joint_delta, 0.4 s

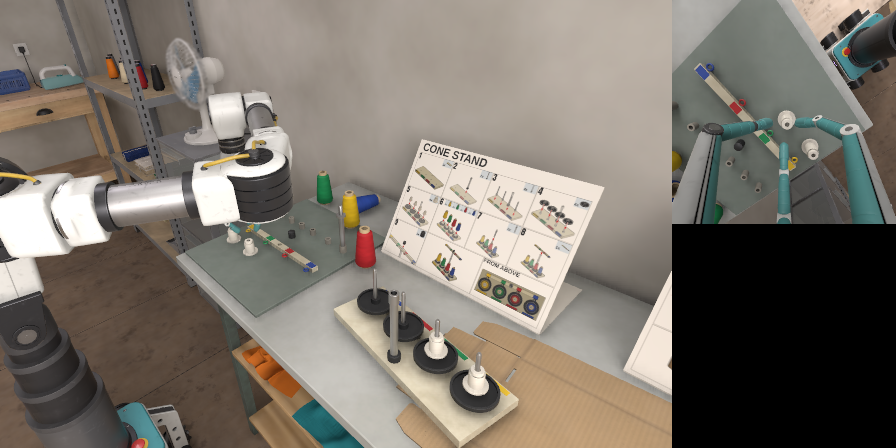R joints 95 37 -85 100 -89 95 132, 507 -82 93, -1 -1 -100, -35 94 0, 39, tips 0 -26 200, 22 13 200, -23 13 200. Torso joints 285. Base. Camera 74 -961 630, 55 67 -50, 75 -66 -6

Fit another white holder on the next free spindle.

R483498493502484482503499t500500499i500500499m501499500 B500500500
